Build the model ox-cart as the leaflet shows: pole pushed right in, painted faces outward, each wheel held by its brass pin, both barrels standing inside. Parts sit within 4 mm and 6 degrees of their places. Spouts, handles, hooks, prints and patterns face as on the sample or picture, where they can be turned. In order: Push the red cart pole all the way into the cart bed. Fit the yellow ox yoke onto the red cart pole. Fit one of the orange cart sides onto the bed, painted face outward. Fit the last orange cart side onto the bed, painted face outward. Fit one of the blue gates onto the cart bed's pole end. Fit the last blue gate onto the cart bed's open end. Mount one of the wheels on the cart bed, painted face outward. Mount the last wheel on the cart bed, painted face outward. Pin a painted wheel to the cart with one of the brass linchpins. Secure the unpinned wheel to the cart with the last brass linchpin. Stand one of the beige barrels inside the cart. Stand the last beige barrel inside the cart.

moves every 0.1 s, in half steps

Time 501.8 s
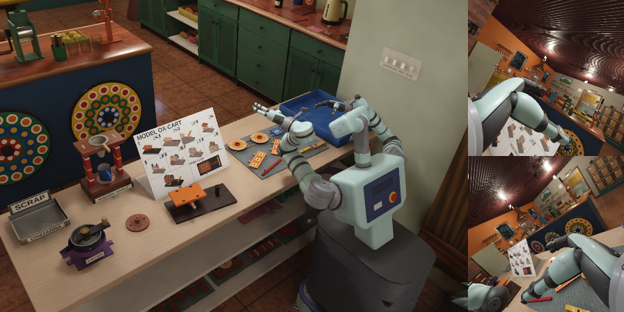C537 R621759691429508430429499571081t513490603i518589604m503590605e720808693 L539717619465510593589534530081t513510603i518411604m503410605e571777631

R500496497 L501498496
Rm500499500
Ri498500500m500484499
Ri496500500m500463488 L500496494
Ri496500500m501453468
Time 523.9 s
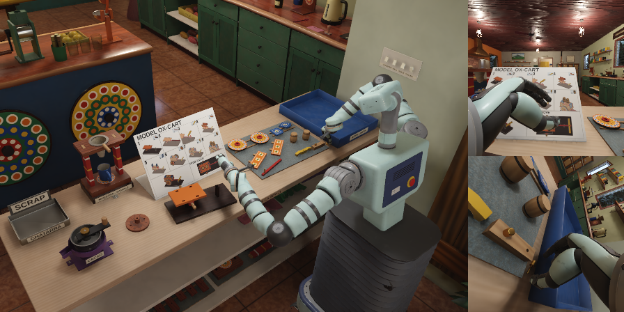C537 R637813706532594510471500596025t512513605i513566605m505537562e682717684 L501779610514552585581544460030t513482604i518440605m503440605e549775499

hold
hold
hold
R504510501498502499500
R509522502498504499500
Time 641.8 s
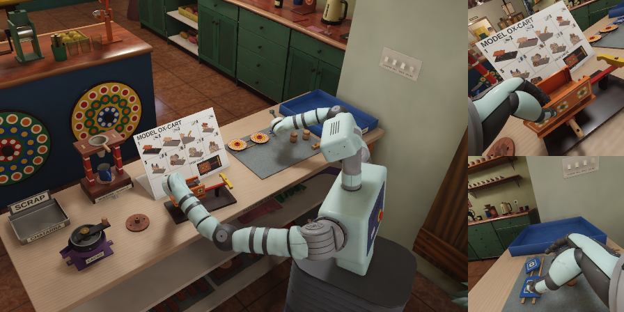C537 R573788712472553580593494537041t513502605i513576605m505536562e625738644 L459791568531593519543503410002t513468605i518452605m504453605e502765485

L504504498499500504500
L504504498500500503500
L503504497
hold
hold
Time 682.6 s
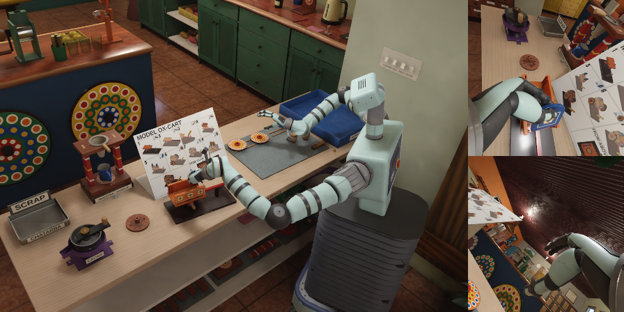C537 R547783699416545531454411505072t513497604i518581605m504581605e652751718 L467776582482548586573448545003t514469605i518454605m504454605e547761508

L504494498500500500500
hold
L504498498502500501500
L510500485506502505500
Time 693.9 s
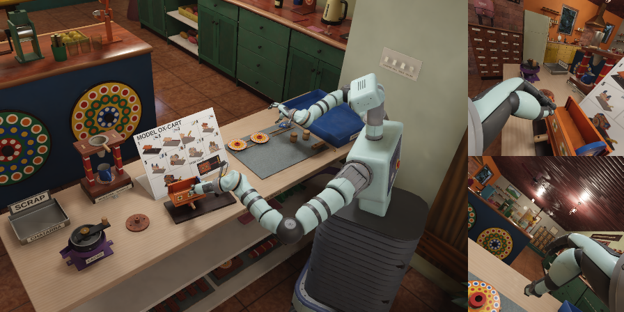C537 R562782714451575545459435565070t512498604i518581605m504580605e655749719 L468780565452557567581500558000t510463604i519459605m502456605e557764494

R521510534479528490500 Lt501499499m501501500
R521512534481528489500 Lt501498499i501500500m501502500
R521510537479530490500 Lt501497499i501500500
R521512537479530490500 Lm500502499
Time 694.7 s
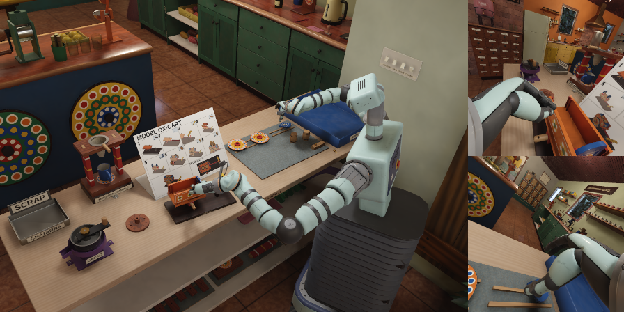C537 R571789730482593531487466593070t512498604i518581605m504580605e653749718 L468780565452557567581500558000t510462603i519460605m503457605e557764494

R521516537479528490500 Lt501498499
R521516537481528489500
R520518538481530489500
R520520538481530492500 Li501500500
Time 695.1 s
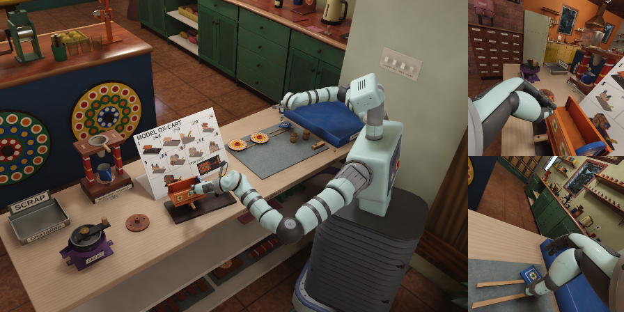C537 R576794738495598518507482598070t512498604i518581605m504580605e651749718 L468780565452557567581500558000t510463603i519460605m503457605e557764494

R521522537481528492500
R521526537479528490500
R523530535479528490500
R522534532481528492500
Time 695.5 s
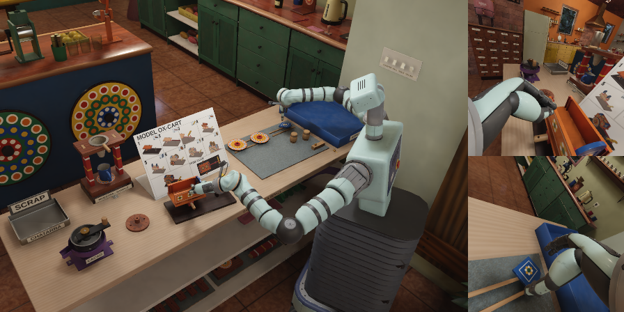C537 R580800745504600504525495597070t512498604i518581605m504580605e647751716 L468780565452557567581500558000t511462603i520460605m503457605e557764494

R519538527481526492500
R514536517484522491500
R508530509490516494500
R506518502494510498500 L501496498
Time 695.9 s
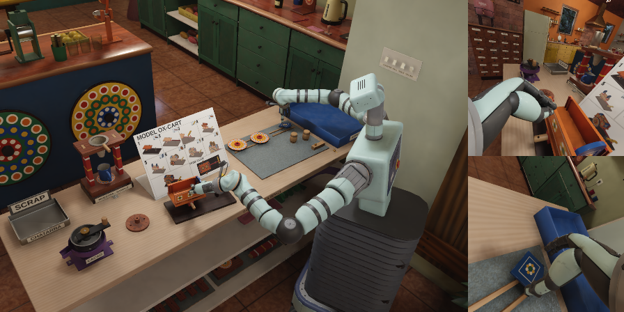C537 R583809750510599488544506590070t512498604i518581605m504580605e641755714 L468780566452557567581500558000t511462603i520460605m503457605e557764494

R506508500
R503500500500502500500
hold
hold
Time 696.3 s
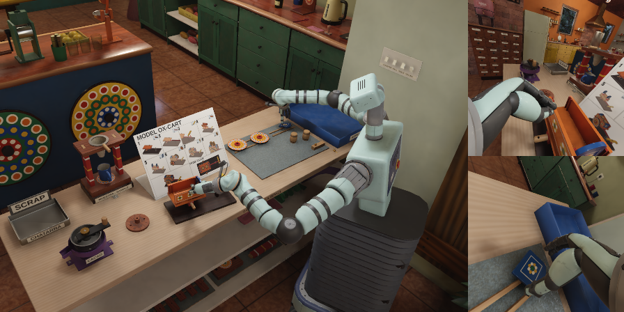C537 R584810750510599487546507588070t512498604i518581605m504580605e640755713 L468780565452557567581500558000t511462603i520460605m503457605e557764494

hold
hold
hold
R503498497
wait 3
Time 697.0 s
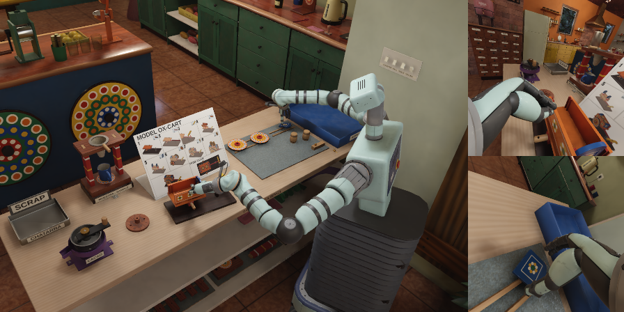C537 R583811750510599487546507588070t512498604i518581605m504580605e640755713 L468780565452557567581500558000t511462603i520460605m503457605e557764494

R504506498
R506518500497500500500
R504524498
R505526497
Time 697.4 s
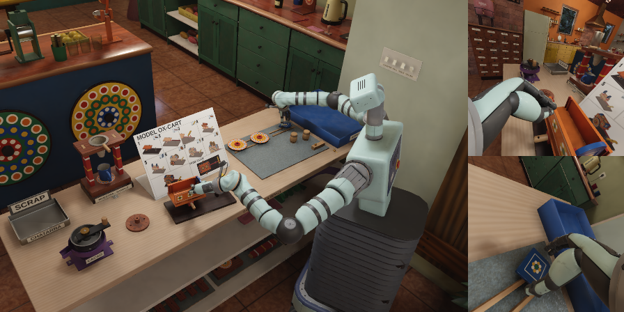C537 R584814750510598486546508588070t512498604i518581605m504580605e640757713 L468780565452557567581500558000t511462603i520460605m503457605e557764494

R505518497
R504510498
Li499500500
hold
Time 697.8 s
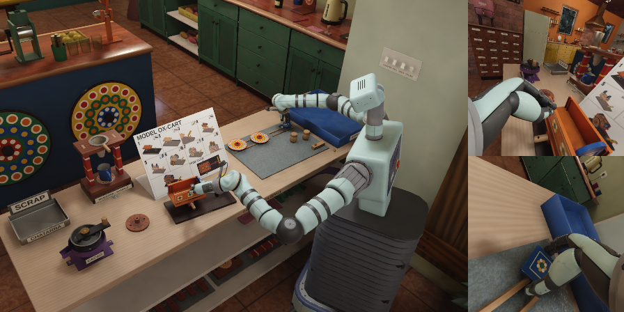C537 R584818749510598486546508588070t512498604i518581605m504580605e640759713 L468780565452557567581500558000t511462603i519460605m503457605e557764494

Rt500503500i500496500m500498500
Rt500505500i500494500m500495500
Ri500494500
Rt500505500i500494500m500495500
Rt500505500i500494500m500495500
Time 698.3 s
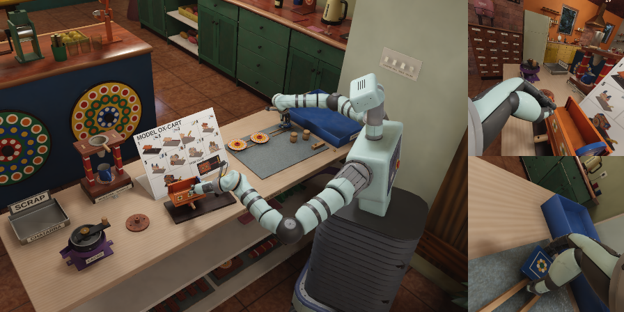C537 R584818749510598486546508588059t513503605i518575605m504576605e640759713 L468780565452557567581500558000t511462603i519459605m503457605e557764494

Rt500505500i500494500m500495500
Rt500499500i500499500m500498500
Rt500504500i500497500 Li501500500
R501494498t500506500m500500499 Lt500498499
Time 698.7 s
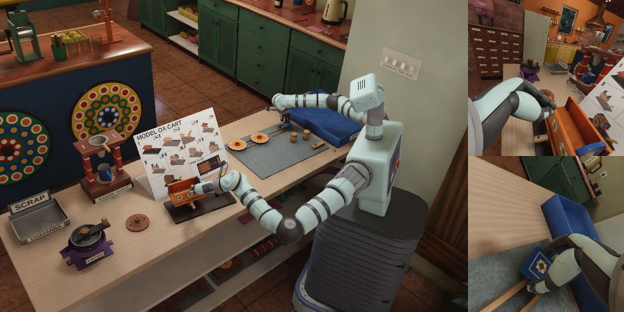C537 R584818749510598486546508588057t512503604i518573605m504573606e640759713 L468780565452557567581500558000t511462603i520459605m503457605e557764494

R501486498
R503476500m500499500
R503470500
R504468498
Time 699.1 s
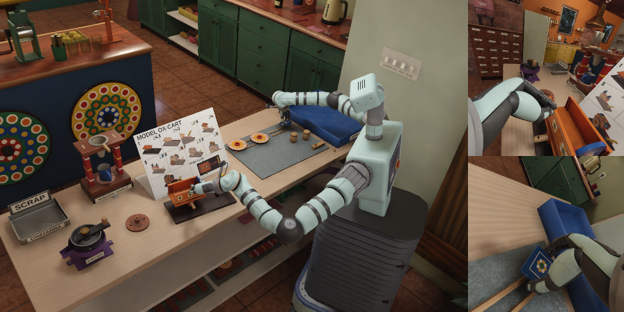C537 R584813749510598486546508588056t512504604i518573605m504574605e641757713 L468780565452557567581500558000t511462603i520460605m503457605e557764494

R504476498
R501486498 Li499500500
R501492498
Lt500498500
hold
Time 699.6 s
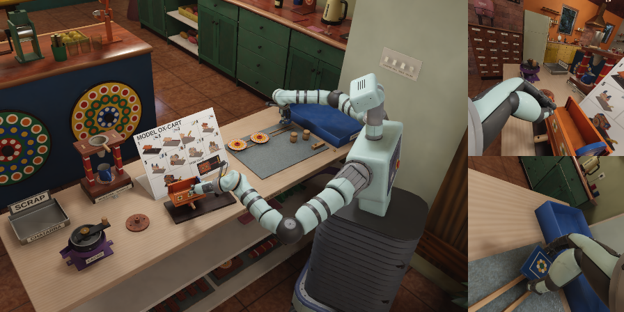C537 R584811749510598486546508588056t512504604i518573605m504574605e641755714 L467780565452557567581500558000t510463603i519459605m503457605e557764494

hold
R503482500 L503482500
R503462500 L503462500
R503438500 L503438500e490466502
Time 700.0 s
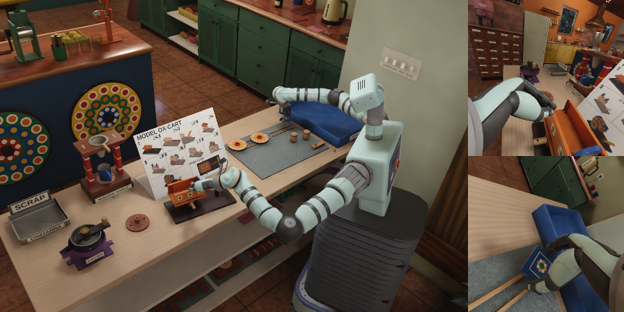C537 R584805749510598486546508588056t512504604i518573605m504574605e641754714 L467775566452557567581500558000t510462603i519459605m503457605e556763494

R504422498 L503420500
R503428497 L504428498
R501446498 L503444500
R501466498 L500464500
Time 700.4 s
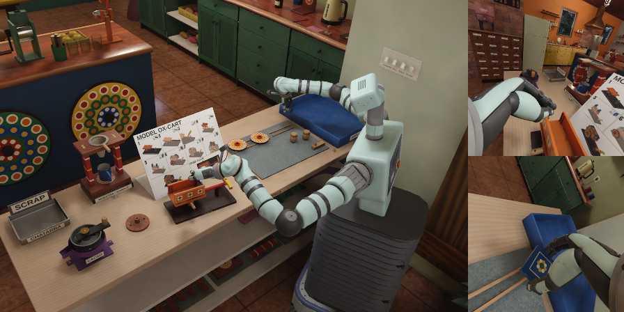C537 R584792749510598486546508588056t512504604i518573605m504574605e642746715 L468761566452557567581500558000t510462603i519459605m503457605e555755494

R503482500 L501482498
L503490500t501499499
R503496500 L503494500
hold
Lt500498499
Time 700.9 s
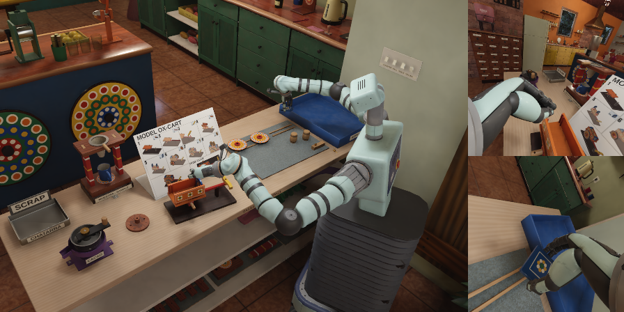C537 R584791749510598486546508588056t512504604i518573605m504574605e642745715 L468760566452557567581500558000t510463603i519459605m503457605e554754494

hold
hold
B501500496
B505499484
B509497469
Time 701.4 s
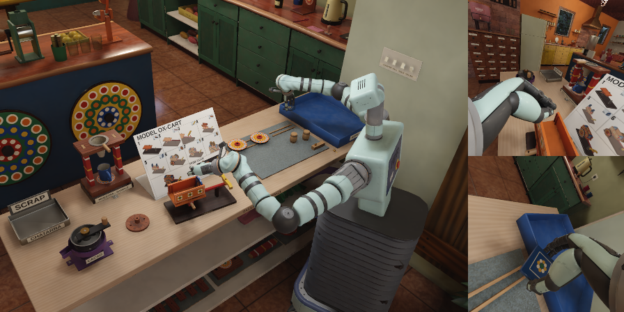C537 R589790752510599486549508587056t512504604i518573605m504574605e644745716 L466760572455557568583500555000t510463603i519459605m503457605e552754497

Rt501505500i499496500 B513495454
B517494443
B519494436
B519494434
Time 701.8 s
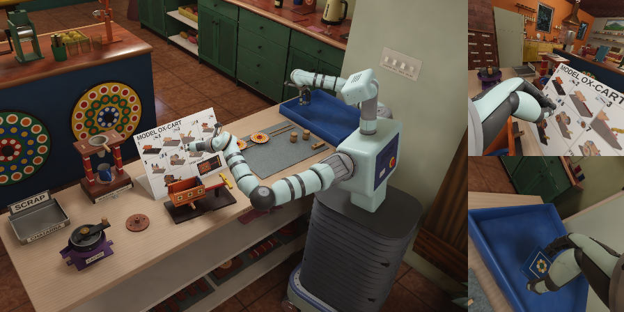C537 R615791770507598484564508576056t513504604i517573605m504574605e661745722 L462760615468558575592500539000t510463603i519459605m503457605e534754523

B518494437
B516494444
R504494495 B513495455
B509497469
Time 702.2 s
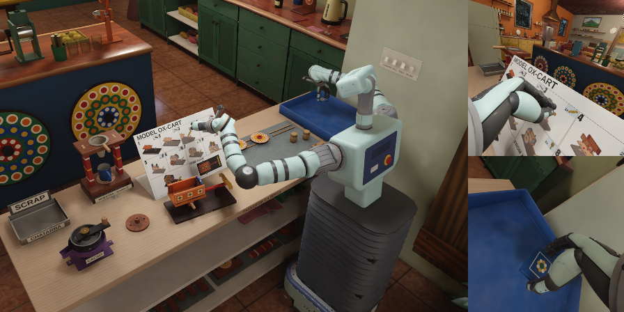C537 R641791780504598483575508565056t513504604i517573605m504574605e681745726 L466760651480558579597500524000t510463603i519459605m503457605e521754551

B504499485
hold
hold
hold
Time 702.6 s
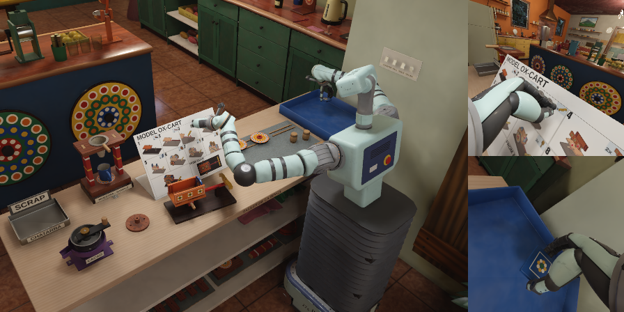C537 R644790779504598483576508564056t513504604i517573605m504574605e684745726 L466760653481557580597500523000t510463603i519459605m503457605e519754555

hold
hold
hold
hold
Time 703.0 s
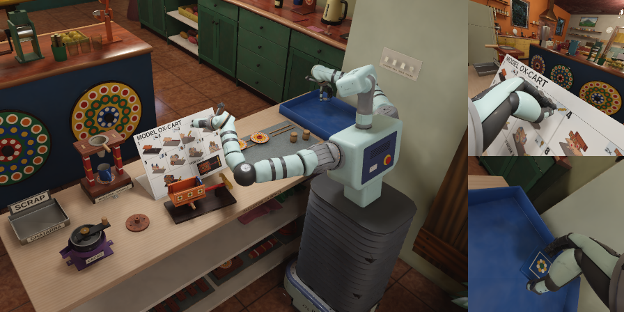C537 R643791780504598483576508564056t513504604i517573605m504574605e684745726 L466760654481558580597500523000t510463603i519459605m503457605e519754555

hold
R500486494499494502500 L508482497500506497500t500499500
R497476492497486503500t499505500i501496500 L517466496502512494500t500505501i500496501m500496500
R487464481496476507500 L535448490505522488500t500513501i501488501m500490500
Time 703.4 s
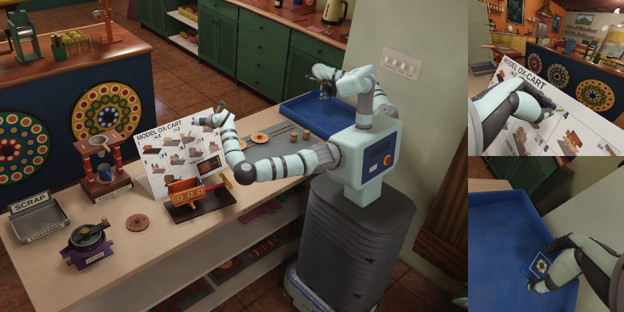C537 R642788779504598482571510570056t512504604i518573605m504574605e685744726 L469756653489557581599496517000t510465603i519458605m503455605e520751554

R476458469495468509500 L554436486503530484500t500516501i501484502
R470458461495466509500 L567432483504532483500t501512501i500487500m501490500
R465464457496464507500 L571436482506532481500i499493499
R463468458496464507500 L574440484506534481500t501502500
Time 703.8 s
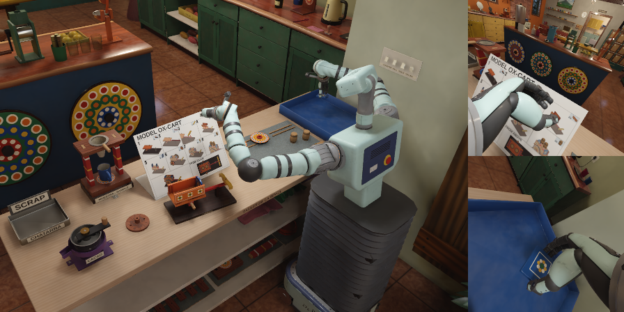C537 R636780771503598480552516584056t512504604i518573605m504574605e689741726 L482743651512554583599485496021t511478604i519444606m503445605e522740546

R463470458496464507500 L577440484504534483500m500499500
R463472458498464506500 L580440484503534481500t501500500i499499500
R464474456499464504500 L584440485504534480500e505488494
R464476456500462506500 L587440487506534481500t501499501i499500500
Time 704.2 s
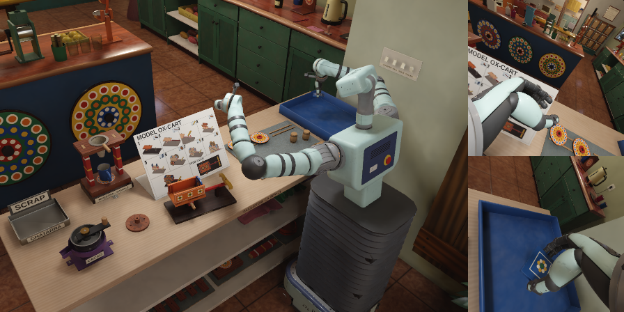C537 R627774762505598480525518595056t512504604i518573605m504574605e690740726 L500730648540548578591472471022t512478604i518443606m504444605e526734542

R463476458500462506500t501505500i499497500 L587446490504532483500t501499500
R463476458502464504500e486512501 L578458498503526487500
R464478456502464504500 L563474504503520490500
R465480457503464503500 L540488505502514491500
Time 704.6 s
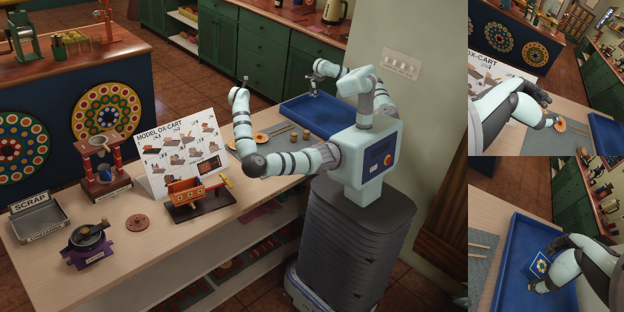C537 R618769751507598484493517598056t512504604i518573605m504574605e689741726 L518721647560541569580464452021t512477604i518443606m503444605e526732542

R464478459506464502500 L519498506501508496500
R463478458506462502500 L509498502
R464480456506462502500
R468480457506464502500
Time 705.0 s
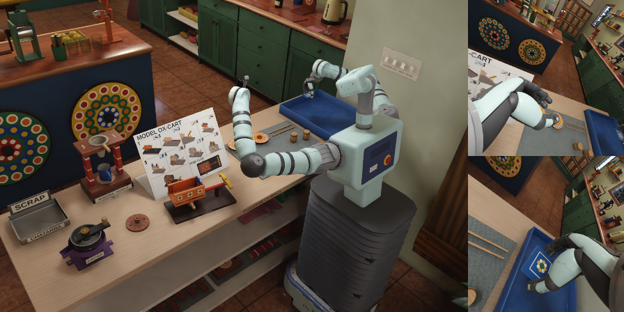C537 R609765742510599491465511593056t512504604i518573605m504574605e685742726 L519721648562540568578463450021t512477604i518443606m503444605e525733543

R468480457507464501500e473516501
R465480457509464502500e469518500
R465482457509464502500e472516499
R467480459510466501500e470514498
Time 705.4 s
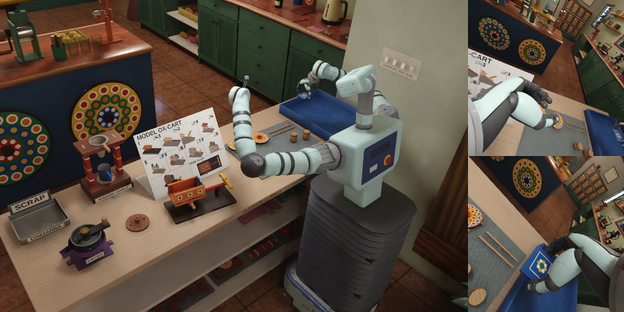C537 R601762733510599501440505580056t512504604i518573605m504574605e680745726 L519721648562540568578463450021t512477604i518443606m503444605e525733543

R467482459512466502500
R468480457513464500500
R468482457513464500500
R467482459513466500500
